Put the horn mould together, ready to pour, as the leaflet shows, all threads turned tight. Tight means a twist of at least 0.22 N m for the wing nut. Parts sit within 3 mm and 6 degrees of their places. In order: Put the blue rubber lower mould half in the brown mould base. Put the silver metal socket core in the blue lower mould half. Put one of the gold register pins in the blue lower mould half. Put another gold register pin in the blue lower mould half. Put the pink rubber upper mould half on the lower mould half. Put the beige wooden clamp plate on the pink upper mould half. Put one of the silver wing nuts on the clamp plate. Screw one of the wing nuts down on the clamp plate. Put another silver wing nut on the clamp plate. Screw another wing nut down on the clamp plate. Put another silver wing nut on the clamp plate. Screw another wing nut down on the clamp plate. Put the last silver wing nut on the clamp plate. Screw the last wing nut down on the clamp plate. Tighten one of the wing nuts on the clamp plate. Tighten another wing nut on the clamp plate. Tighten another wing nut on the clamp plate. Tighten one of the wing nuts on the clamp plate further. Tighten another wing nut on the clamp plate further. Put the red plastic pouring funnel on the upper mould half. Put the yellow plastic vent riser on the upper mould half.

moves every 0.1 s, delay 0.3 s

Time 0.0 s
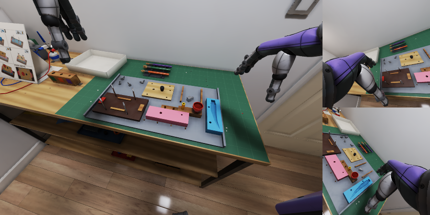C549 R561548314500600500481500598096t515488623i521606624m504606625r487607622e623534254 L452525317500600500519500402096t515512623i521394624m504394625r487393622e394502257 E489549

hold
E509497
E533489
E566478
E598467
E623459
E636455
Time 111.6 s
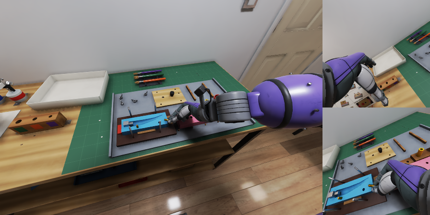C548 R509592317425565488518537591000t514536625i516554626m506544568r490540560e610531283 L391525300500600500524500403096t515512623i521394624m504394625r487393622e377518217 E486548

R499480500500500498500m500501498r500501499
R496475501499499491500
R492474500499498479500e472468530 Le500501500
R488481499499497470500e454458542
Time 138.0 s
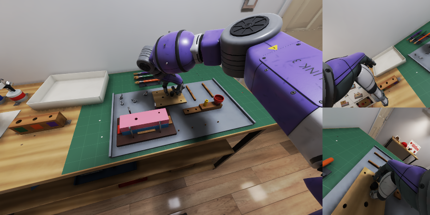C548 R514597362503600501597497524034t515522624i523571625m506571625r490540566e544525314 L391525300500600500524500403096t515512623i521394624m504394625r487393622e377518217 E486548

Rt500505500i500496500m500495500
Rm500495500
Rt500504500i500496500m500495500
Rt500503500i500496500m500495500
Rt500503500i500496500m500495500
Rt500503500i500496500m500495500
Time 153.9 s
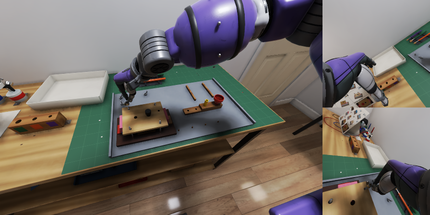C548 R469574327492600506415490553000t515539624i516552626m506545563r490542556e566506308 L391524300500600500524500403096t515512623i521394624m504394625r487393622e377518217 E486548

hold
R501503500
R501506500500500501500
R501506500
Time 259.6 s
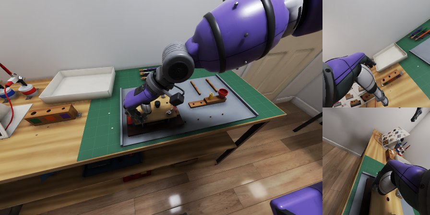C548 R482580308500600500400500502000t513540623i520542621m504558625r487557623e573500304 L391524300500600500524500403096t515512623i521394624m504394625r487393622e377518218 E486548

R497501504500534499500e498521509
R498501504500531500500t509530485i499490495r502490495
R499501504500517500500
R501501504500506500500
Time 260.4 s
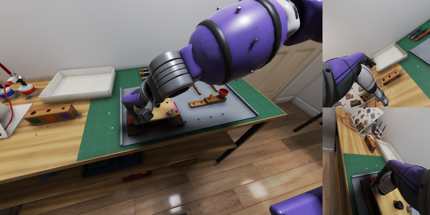C548 R480579308499600500416499554000t511539624i520541622m503558626r487556623e571504306 L391523300500600500524500403096t515512623i521394624m504394625r487393622e377517218 E486548

R499501506500534499500
R499502506500538499500e466497507
R500501506500533499500
R502501504500518499500
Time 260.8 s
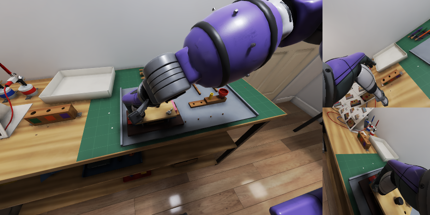C548 R479579309499600500425499566000t512538624i520539621m503558626r486558623e568505307 L391523300500600500524500403096t515512623i521394624m504394625r487393622e377517218 E486548

R503501503500507499500t514535483m502487495r502489495
hold
hold
R502502504500515498500
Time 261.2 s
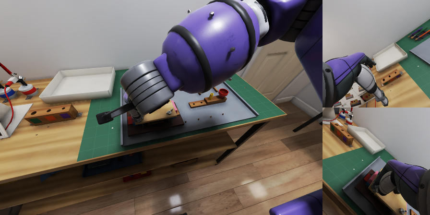C548 R478580310499600500457499590000t510537624i520538620m503558626r486559623e558504309 L391524300500600500524500403096t515512623i521394624m504394625r487393622e377517218 E486548

R501502504500525499500
R502502504500519499500t514535482
Re493498500
R503502502499503499500
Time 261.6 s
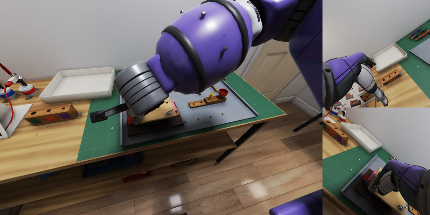C548 R478580310499600501469499595000t512537624i520538620m505558626r487559623e555504310 L391523300500600500524500403096t515512623i521394624m504394625r487393622e377517218 E486548

hold
hold
R502502503499517499500t514534482m500487493
R502502505499532499500e471501500
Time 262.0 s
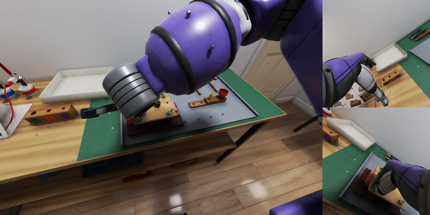C548 R478580311499600500479499598000t513538624i520539620m505558626r487558623e551504310 L391523300500600500524500403096t515512623i521394624m504394625r487393622e377517218 E486548

R503502506500538499500e468501499
R504502505500536499500e472504499
R504502503499524499500t516535482m500488494r501489495
hold
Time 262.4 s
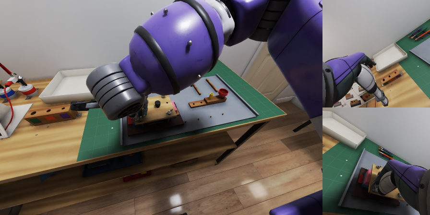C548 R478580312499600500508500600000t512537624i520539620m505558626r487559623e545504310 L391523300500600500524500403096t515512623i521394624m504394625r487393622e377517218 E486548

hold
hold
R504502501499514499500
R504502502499525499500
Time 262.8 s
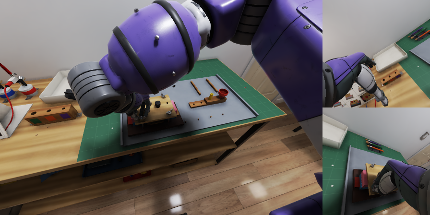C548 R478580313499600500534500594000t513537624i520538620m505558626r486559623e538506309 L391524300500600500524500403096t515512623i521394624m504394625r487393622e377518218 E486548

R504502502499520498500t517536481r502489495
hold
hold
hold
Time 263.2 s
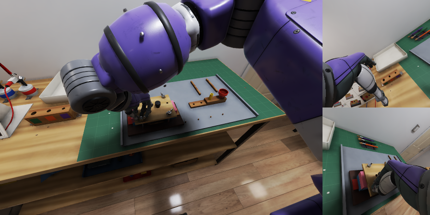C548 R479580313499600500549500587000t512536624i520538620m506558626r486562623e535507309 L391524300500600500524500403096t515512623i521394624m504394625r487393622e377518218 E486548

Rt515529488i500497498m499490496r502491497
Rt506510497i500499499m499496498r501497499
Rt500499500i500501500m500501500r500501500
Rm501502500
Rt501499499i500504501m501503500r500502500
Ri501505501m501504500r500502500
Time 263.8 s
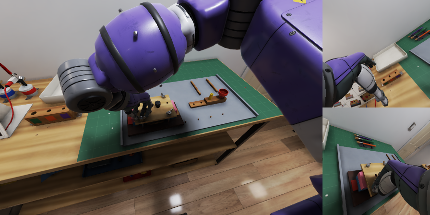C548 R479580313500600501554500584000t511535625i520538620m505558626r486563623e533507309 L391524300500600500524500403096t515512623i521394624m504394625r487393622e377518218 E486548

Rt503497500i501513503m500506500r500505499
Rt504496500i502524506m499507500r501505499
Rt504497500i502528507m498504500r501501499
Rt503499500i502534507m498500500r501498499
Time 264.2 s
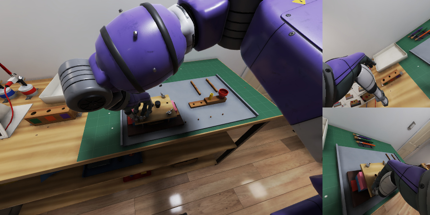C548 R479580314500600500555500583002t510532624i520537618m506561626r486565623e533508309 L391524300500600500524500403096t515512623i521394624m504394625r487393622e377517218 E486548

Ri500511502m499498500r501497499
Ri499500501
R500499500i499493500r500499500
R500495500
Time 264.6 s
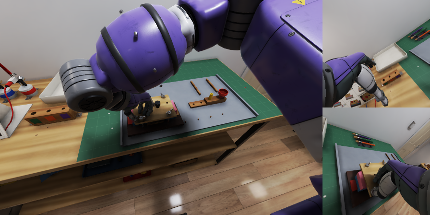C548 R479580313500600500556500583022t514529624i522565624m504567626r487568622e533508309 L391524300500600500524500403096t515512623i521394624m504394625r487393622e377517217 E486548

R500490500
R500488500
R500487500500499500500
R502483502500494500500
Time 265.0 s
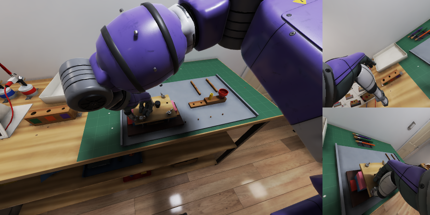C548 R479579313500600500555500583021t515529624i521565625m504565626r487566621e533507309 L391524300500600500524500403096t515512623i521394624m504394625r487393622e377517218 E486548

R504480504500486500500e519484497
R509487508500472500500e535487499
R513496512500459500500e552496501
R515500515500453500500e564504500
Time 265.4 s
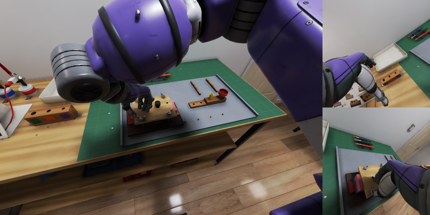C548 R479574314500600500554500584021t515529624i521564625m504565626r487566622e536504308 L391524300500600500524500403096t515512623i521394624m504394625r487393622e377517218 E486548

R515500515500452500500e566509495
R515500514500453501500e566514490
R515500514500453501500e561517486
R514501514500456500500e549514485
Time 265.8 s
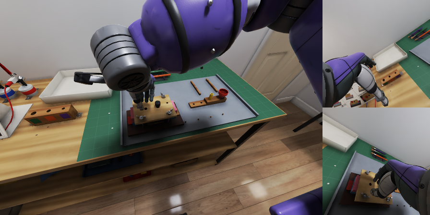C548 R484570319500600500500500600021t515529624i521564625m504565626r487566622e556501308 L391524300500600500524500403096t515512623i521394624m504394625r487393622e377517218 E486548

R513501513500459500500e534509486
R512499512500462501500e525506488
R511499512500464501500e516512494
R511500512500464500500e510521500
